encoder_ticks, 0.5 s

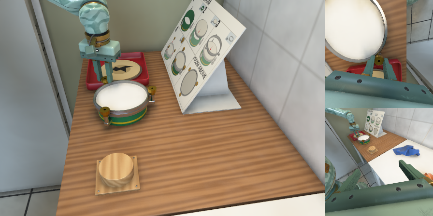R joints -3 49 7 136 -110 74 -63, 361 -187 276, 35 81 -47, 94 -34 11, 110. L joints 52 79 -74 83 -116 73 -120, 375 557 75, 1 1 -100, -97 25 0, 24. Torso joints 389. Base. Camera 570 -142 504, -1 79 -62, 100 2 0
2012,2601,2123,3592,797,2894,1333,110,2636,2952,1203,2998,727,2883,677,24,389,0,0,2048

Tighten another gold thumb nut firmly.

2012,2601,2123,3592,797,2894,1333,110,2635,2951,1204,2995,728,2883,676,39,389,0,0,2048
